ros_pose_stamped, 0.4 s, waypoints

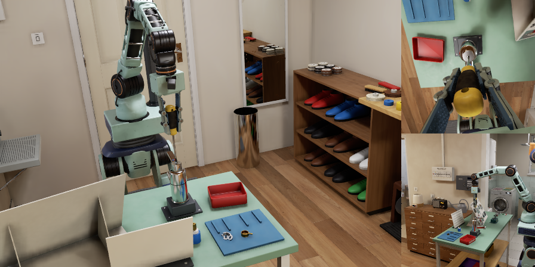R 540 45 325, -1 0 -100, 16 -99 0, 28. Base. Camera 1865 -289 838, -88 29 -37, 34 94 -8
pose: {position: {x: 0.5403, y: 0.0452, z: 0.3245}, orientation: {x: -0.997, y: -0.080, z: 0.005, w: 0.000}}
gripper: {position: 0.0282}
base: {forward: 0.0000, left: 0.0000, turn_left: 0.000}

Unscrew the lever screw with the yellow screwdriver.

pose: {position: {x: 0.5391, y: 0.0468, z: 0.3215}, orientation: {x: -0.924, y: -0.382, z: 0.005, w: -0.002}}
gripper: {position: 0.0191}
base: {forward: 0.0002, left: -0.0002, turn_left: 0.000}
